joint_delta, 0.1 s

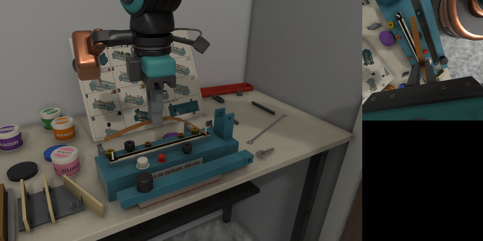R joints -27 -6 119 0 67 -67, 514 229 145, 0 0 -100, -100 -8 0, 14. Camera 33 313 379, 86 -24 -45, -27 -96 0

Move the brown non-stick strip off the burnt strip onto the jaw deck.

R506494525500481418495
